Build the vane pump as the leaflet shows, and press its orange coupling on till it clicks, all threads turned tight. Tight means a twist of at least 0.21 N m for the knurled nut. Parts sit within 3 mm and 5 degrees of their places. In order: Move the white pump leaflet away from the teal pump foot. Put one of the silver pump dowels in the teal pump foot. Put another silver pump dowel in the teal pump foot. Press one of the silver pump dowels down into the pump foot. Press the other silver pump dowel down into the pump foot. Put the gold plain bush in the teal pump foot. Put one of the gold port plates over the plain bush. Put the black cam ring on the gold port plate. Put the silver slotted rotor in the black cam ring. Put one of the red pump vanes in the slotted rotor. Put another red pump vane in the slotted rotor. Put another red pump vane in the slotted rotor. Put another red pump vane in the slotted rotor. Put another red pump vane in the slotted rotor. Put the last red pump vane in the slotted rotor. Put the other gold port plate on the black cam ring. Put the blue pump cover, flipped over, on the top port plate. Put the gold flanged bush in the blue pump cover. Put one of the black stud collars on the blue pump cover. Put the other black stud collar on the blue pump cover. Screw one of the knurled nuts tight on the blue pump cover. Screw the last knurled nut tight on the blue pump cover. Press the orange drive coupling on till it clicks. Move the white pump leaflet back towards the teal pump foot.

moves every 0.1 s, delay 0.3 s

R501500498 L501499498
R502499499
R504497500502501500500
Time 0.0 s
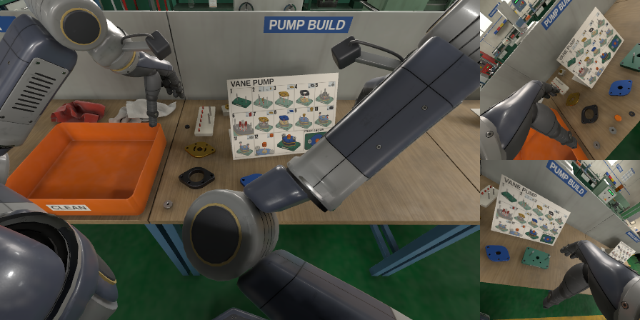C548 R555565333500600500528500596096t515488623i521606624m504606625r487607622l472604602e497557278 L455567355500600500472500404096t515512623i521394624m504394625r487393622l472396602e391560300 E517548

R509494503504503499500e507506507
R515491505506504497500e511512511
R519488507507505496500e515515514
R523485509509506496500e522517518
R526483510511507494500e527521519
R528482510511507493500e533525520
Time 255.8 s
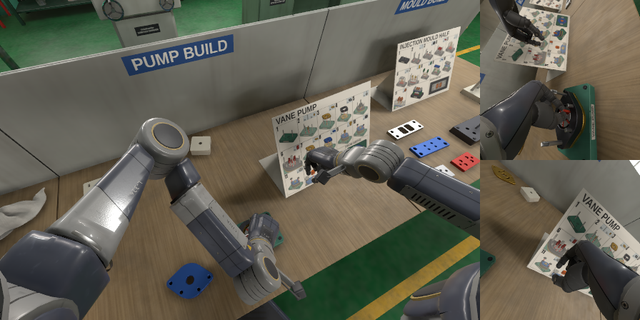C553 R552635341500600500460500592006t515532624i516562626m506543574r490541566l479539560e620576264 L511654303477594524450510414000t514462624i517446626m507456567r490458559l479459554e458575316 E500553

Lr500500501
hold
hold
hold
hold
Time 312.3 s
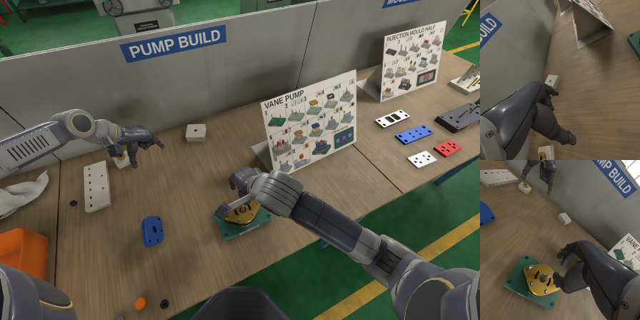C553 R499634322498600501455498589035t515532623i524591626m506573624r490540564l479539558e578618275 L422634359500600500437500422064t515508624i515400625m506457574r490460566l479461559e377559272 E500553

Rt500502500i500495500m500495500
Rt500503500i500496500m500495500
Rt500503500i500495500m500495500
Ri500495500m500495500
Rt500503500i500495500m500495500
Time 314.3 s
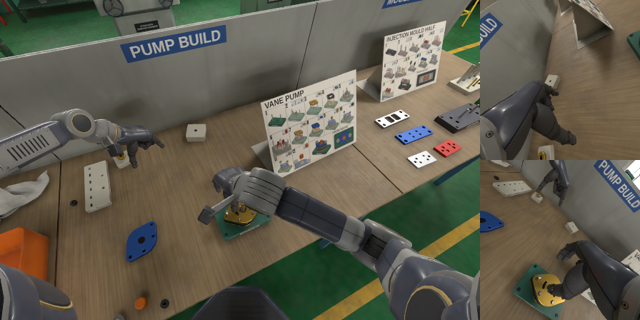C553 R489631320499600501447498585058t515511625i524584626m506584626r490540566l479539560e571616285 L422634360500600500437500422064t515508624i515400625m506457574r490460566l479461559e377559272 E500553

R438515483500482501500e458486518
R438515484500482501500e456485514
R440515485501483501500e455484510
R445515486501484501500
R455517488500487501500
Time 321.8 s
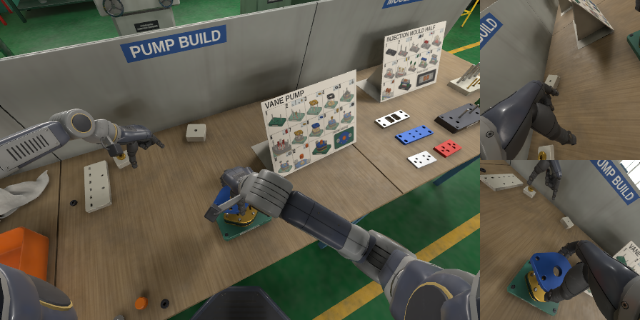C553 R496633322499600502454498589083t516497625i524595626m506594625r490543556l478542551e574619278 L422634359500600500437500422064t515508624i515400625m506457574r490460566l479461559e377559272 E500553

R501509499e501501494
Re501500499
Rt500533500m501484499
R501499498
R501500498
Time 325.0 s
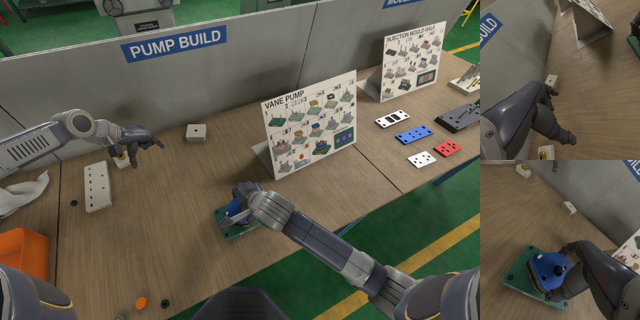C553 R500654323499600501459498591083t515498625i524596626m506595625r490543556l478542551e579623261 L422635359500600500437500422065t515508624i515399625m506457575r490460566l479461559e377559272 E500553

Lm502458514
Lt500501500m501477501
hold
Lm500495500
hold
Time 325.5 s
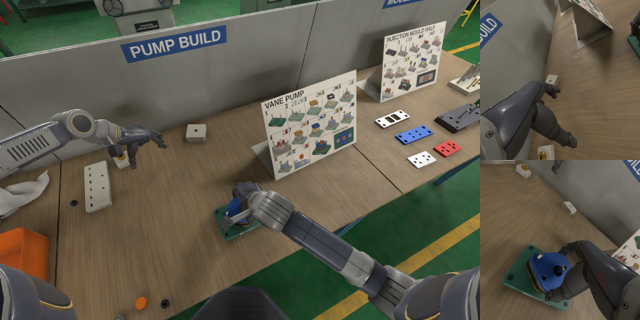C553 R500654323499600501459498591083t515498625i524596626m506595625r490543556l478542551e579623261 L422635359500600500437500422096t515512623i523395625m506401626r490460566l479461559e377559272 E500553

R501499499500500500500
hold
hold
hold
R501499499500500500500
hold
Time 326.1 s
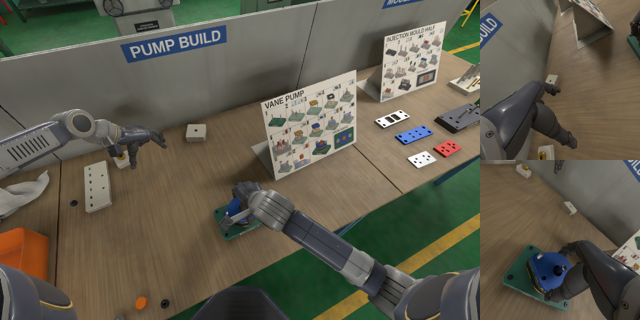C553 R500654323499600501458499591083t516497625i524596626m506595625r490543556l478542551e579623262 L422635359500600500437500422096t515512623i523395625m506393626r490460566l479461559e377559272 E500553

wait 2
R501500498t502523501i499487501m500488499 L493499502500495500500t500495502i500505501m500505500
R501501498500501500500t501506501i500496501m500496500 L483499507500490500500t500488502i500512501m500512500
Rt500499500i500501500m500501500 L475499510500486500500t500488501m500511500
R501500498t500498500i500502500m500502500 L468499513500482500500t500489500i500506499m500511500e500492501
Rt500497500i499503500m500503500 L461499517500478500500i501507499m500512500e501487503
R501498499t500497500m500503500 L457499520501475500500i500510499m500512499
R502489499t500499500 L454498521500474501500t500496499i500510500m500512500
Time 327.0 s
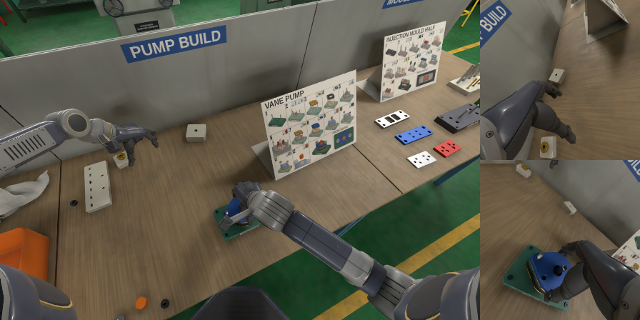C553 R500654323499600501459498591086t516496625i524597626m506596625r490543556l478542551e579623262 L415635362500600500448500415083t515503625i523407626m506404626r490460566l479461559e377558272 E500553

R504479500i500501500m500503500r500499502l500499502 L453500520500473501500t500490500m500505500
R509469502t500499500i500502500r500498506l501497503 L455506519501474500500t500489500i500505500m500505500e509496518
R517463504r500499505l501498505e502495506 L461515517501477500500t500491500i500505500e511503521
R529461509t499499500m500501500r500499503e513490514 L473525512500484501500t500497499m500505499e511513519
R539460512499500500500r500500502l500500502e523486518 L486531506500491501500t500499500m500501500e509521514
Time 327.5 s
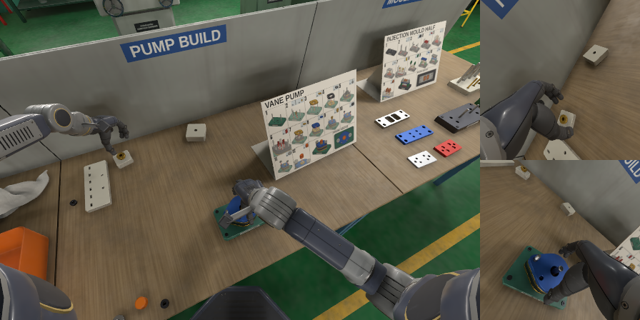C553 R501649323499600501459499591093t516493625i523601626m506600625r490543556l478541551e578623263 L390634373500600500493500400057t515492625i523419626m506421625r490460566l479461559e378553276 E500553

R545459514r500500502l500500502e524483515 L496527502t500494499i500503499m500503499e507520509
R546460514r500500502e524481512 L500519499t500499500i501500500m500499501
R547460514r500500502l501500502e525479513 L501510498i500499500
R546461514r500500502e525477512
R544462513499500499500r500500502l500500502
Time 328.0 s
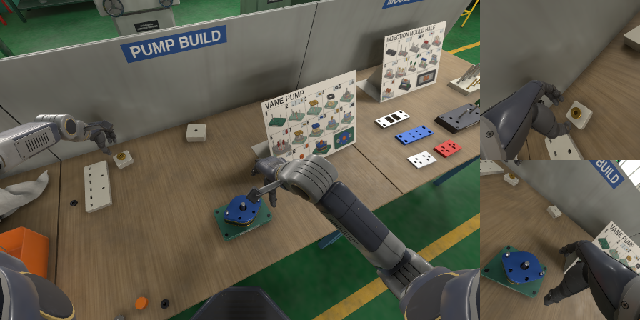C553 R517628329499600501459499591095t515492624i523602625m506602625r490541562l478539557e586617269 L377648379500600500519500402043t515483624i523425625m506425625r490460566l479461559e383560283 E500553

R542464513l500500501
R536469511r500499501 L501499499500499500500
R529475509
R522482506
R515487503
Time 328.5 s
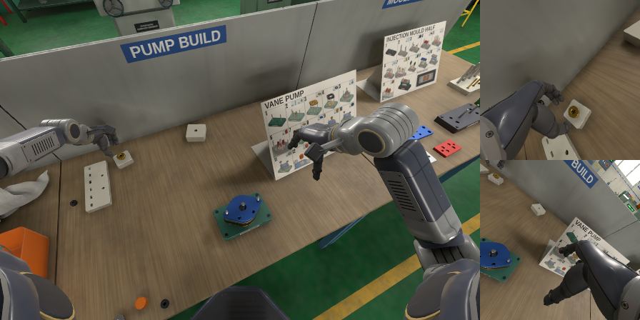C553 R539608337500600500459500591096t515492624i523602625m506602625r490541565l479539559e599605275 L377650379500600500519500402044t515483624i523424625m506424626r490460566l479461559e383562284 E500553

R508493501
hold
hold
hold
hold
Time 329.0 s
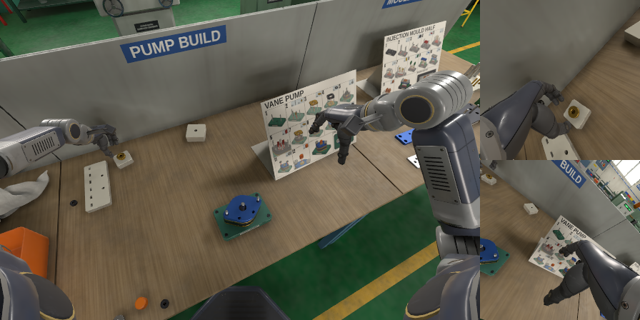C553 R552597341500600500459500591096t515492624i523602625m506602625r490540566l479539559e604599277 L377650379500600500519500402044t515483624i523424625m506424626r490460566l479461559e383561284 E500553

L502508501
L503517502
L504521503
L503520503
L502517501501501500500
L501513500
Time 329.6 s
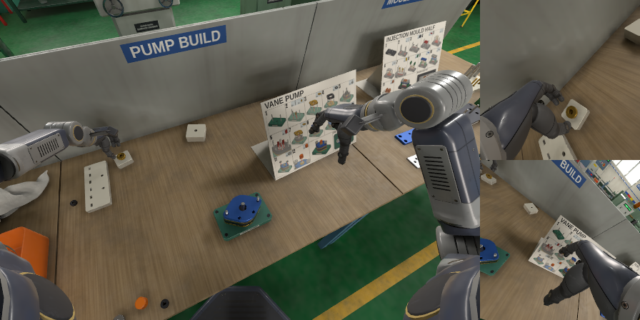C553 R552597342500600500459500591096t515492624i523602625m506602625r490540566l479539559e604599277 L377653379500600500519500402044t515483624i523424625m506424626r490460566l479461559e384565285 E500553

L500507499
hold
hold
Lt500496500i500504500m500505500
Lt500495500i500505500m500506500
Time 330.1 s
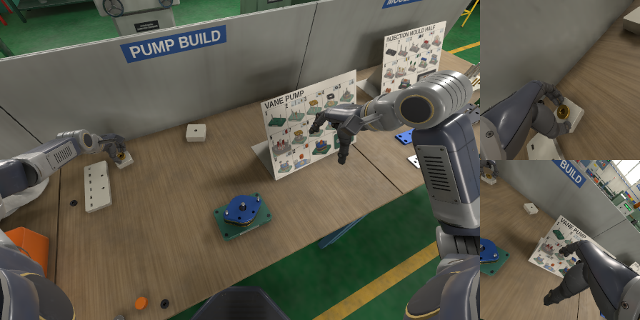C553 R552597341500600500459500591096t515492624i523602625m506602625r490540566l479539559e604599277 L378663381500600500518500402044t515483624i523424625m506424626r490460566l479461559e387573287 E500553

Li500505500m500506500
Lt500496500i500505500m500506500
Lt500496500i500505500m500506500
Lt500496500i500505500m500506499
Lt500499500i500505500m500501499
Lt499501500i500505500
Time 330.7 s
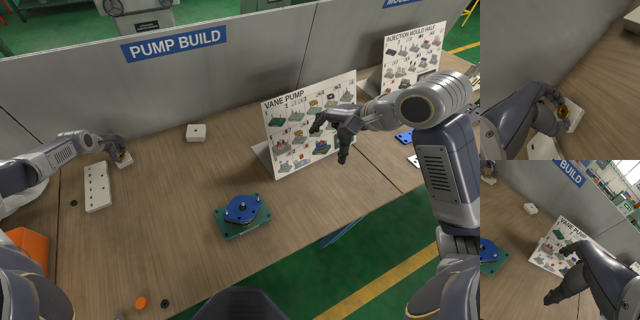C553 R552597341500600500459500591096t515492624i523602625m506602625r490540566l479539559e604599277 L378663381500600501519500402032t515478624i523430625m506432626r490460566l479461559e387573287 E500553

Lt500493499i500502500m500504499
Lt501480495i499507498m500509497r500500498l500500498
Lt502475493i499509497m500511496r500500497
Lt502477493l501500497
Lt503477493i498511496m500513495r500500497l501499497
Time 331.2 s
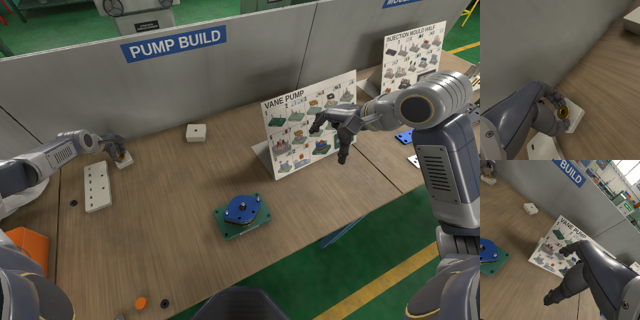C553 R552597341500600500459500591096t515492624i523602625m506602625r490540566l479539559e604599277 L378663381500600501519501402028t515478625i524435626m506434625r490460566l479461559e387573287 E500553

Lt503477493r500500497
Lt503476493r500500497l500499498
Lt502475492i498511496m499513495r500500497l500500498
Lt502474492l500500498
L501497498t503473491i498512496r500499497l500499498
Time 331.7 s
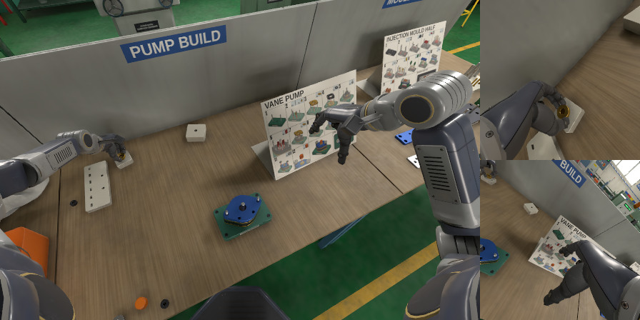C553 R552597341500600500459500591096t515492624i523602625m506602625r490540566l479539559e604599277 L378663381500600501519500402024t515475624i524436625m507436625r490460562l479460555e387573287 E500553

L502494498499499501500m499514494l500499498
L501490499
L501487499500500500500t503472490i498513496r500499499l500499499e499488503
L501484499e498487502
L501483499t503469489i498515495m500516494r500499499
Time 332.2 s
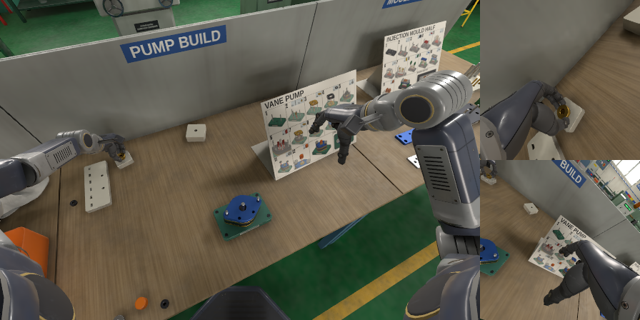C553 R552597341500600500459500591096t515492624i523602625m506602625r490540566l479539559e604599277 L378662380500600500519500402024t515474624i524436625m506436625r490459557l478459552e387572287 E500553

L501489498m500516493r500499499
Lr500499499
hold
hold
L510497495
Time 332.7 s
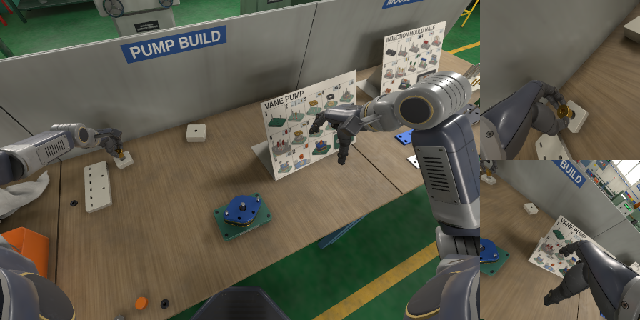C553 R552598341500600500459500591096t515492624i523602625m506602625r490540566l479539559e603599277 L378656380500600500519500402023t516474624i524435625m505436625r490458556l478458551e385566287 E500553

L521495489e497484499
L530492484e495484497
L538491479e492491490
L546490476e492495488
L551489475
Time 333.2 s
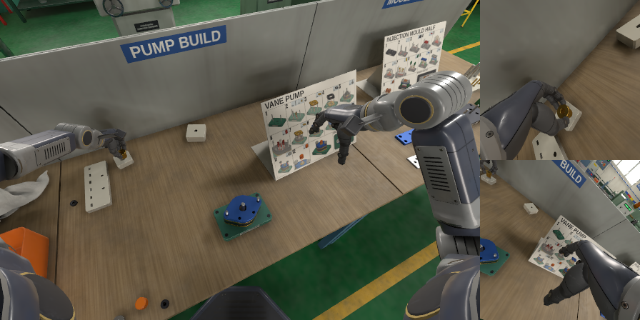C553 R552598341500600500459500591096t515492624i523602625m506602625r490540566l479539559e604599277 L384654378500600500519500402023t516474624i525436625m505437625r490457556l478458551e385562286 E500553

L554488473
L556488472
L557488472e502505503
L557488472e505502509
L556488472e509505514
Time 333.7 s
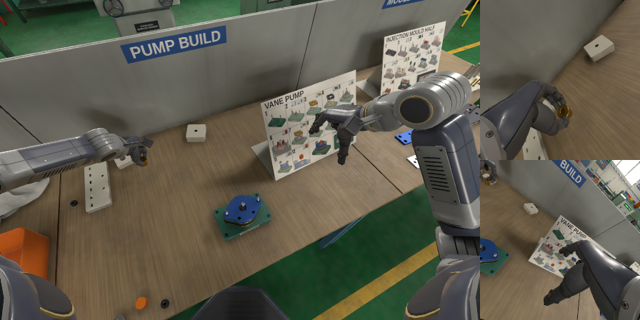C553 R552598342500600500459500591096t515492624i523602625m506602625r490540566l479539559e604599277 L408650366499600500519500402023t516474624i525436625m505437625r490457556l478458551e380559280 E500553

L556488471e512509517
L556489471e517509523
L557489471e522509528
L556488471i497516495e529511531
L556488472e535512533
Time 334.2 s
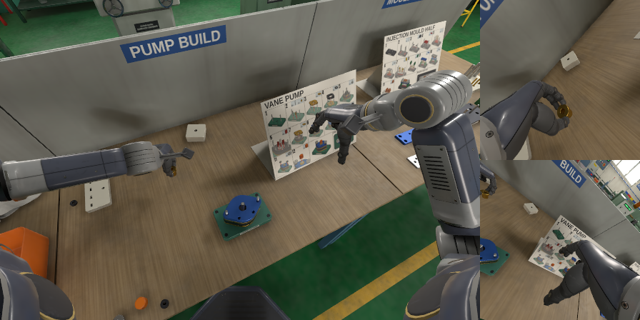C553 R552598342500600500459500591096t515492624i523602625m506602625r490540566l479539559e603599277 L442642350500600500519501402023t516474624i525436625m505437625r490457556l478458551e383562284 E500553

L556489472e541513534
L556489472e547512533
L553489472e551508530
L550490473e555502527
L543494477
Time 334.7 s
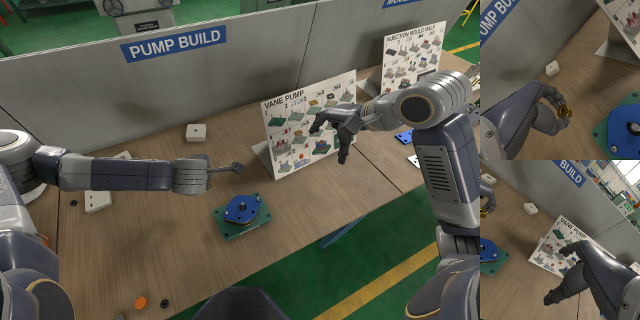C553 R552597342500600500459500591096t515492624i523602625m506602625r490540566l479539559e603599277 L471636337500600500519500402023t516474624i525436625m505437625r490457556l478458551e400568302 E500553

L535500482500501500500
L521508489
L508514495
L501510498500500500500
hold
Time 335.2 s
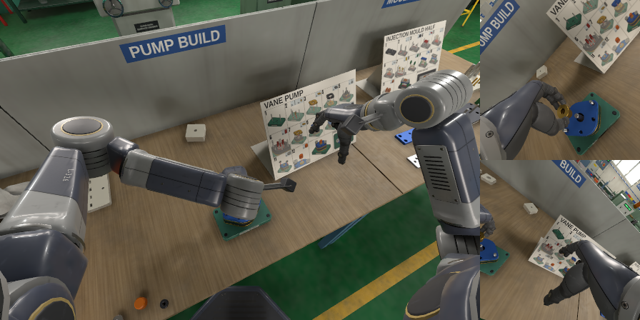C553 R552597341500600500459500591096t515492624i523602625m506602625r490540566l479539559e603598277 L497633324499600500519500402023t516474624i525436625m505437625r490457556l478458551e426572315 E500553

hold
Li496517494
hold
hold
L498500499
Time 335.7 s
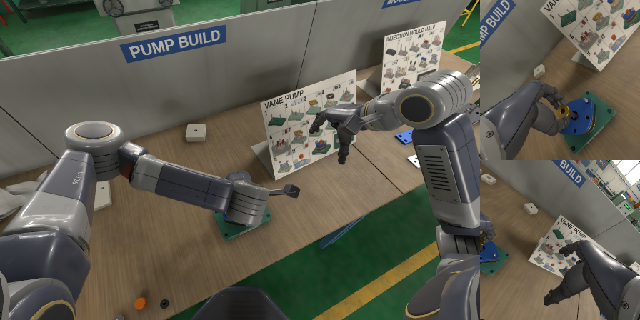C553 R552597342500600500459500591096t515492624i523602625m506602625r490540566l479539559e603598277 L499637323499600500519500402023t516474624i525436625m505437625r490457556l478458551e430575315 E500553

hold
hold
L499499499
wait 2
L499502500
L499505501e501499500
L499505500
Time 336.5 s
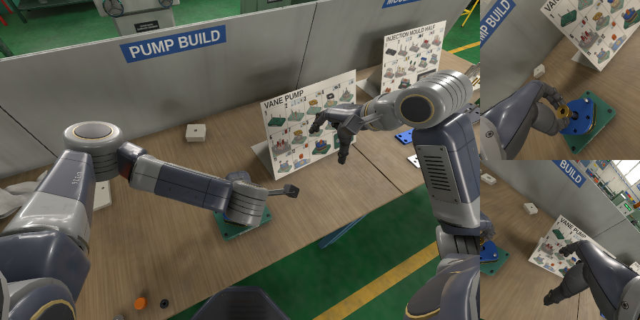C553 R552597342500600500459500591096t515492624i523602625m506602625r490540566l479539559e603599277 L499637323499600500519500402023t516474624i523435625m505437625r490457556l478458551e429575314 E500553

L499504499
L499503498
L499502499
L500503499t502470489i498517494
L499503499
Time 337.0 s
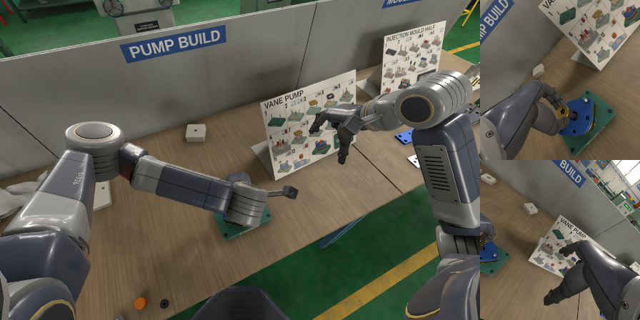C553 R552598342500600500459500591096t515492624i523602625m506602625r490540566l479539559e603599277 L499640324499600500519500402023t516474624i523435625m505437625r490457556l478458551e429575314 E500553

L499501499
hold
hold
L499505499
L499510499
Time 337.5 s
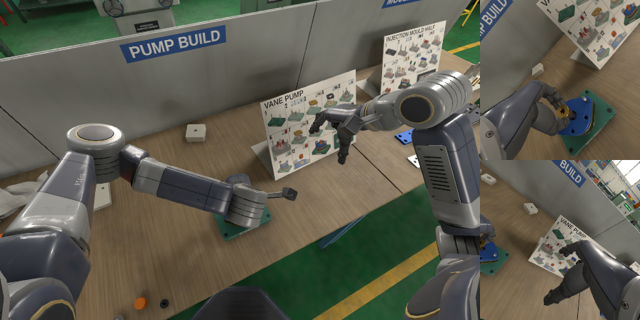C553 R552598342500600500459500591096t515492624i523602625m506602625r490540566l479539559e603599277 L499641324499600500519500402023t516474624i523435625m505437625r490457556l478458551e429576314 E500553

L499510499
L499508499
L499507499
L499505500
L499505500e502500500
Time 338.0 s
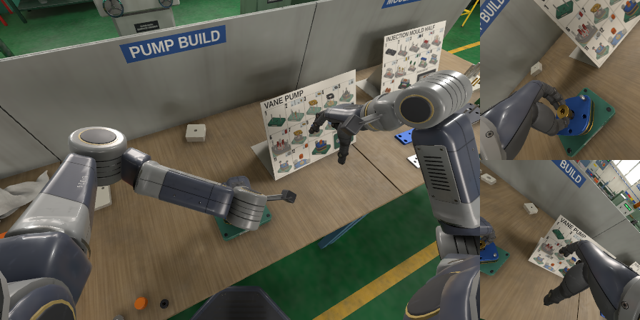C553 R552598342500600500459500591096t515492624i523602625m506602625r490540566l479539559e603599277 L499645324499600500519500402023t516474624i523435625m505437625r490457556l478458551e430578314 E500553

L499505499e502498501
L499507499
L499508499
hold
L499501499t501470489
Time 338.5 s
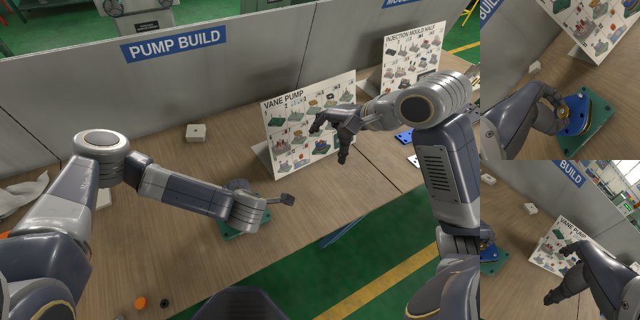C553 R552598342500600500459500591096t515492624i523602625m506602625r490540566l479539559e603599277 L499648324499600500519500402023t516474624i523436625m505437625r490457556l478458551e430579314 E500553

hold
hold
hold
Lt501477493i498512496m501512495
Lt500492498i499504499m500504498
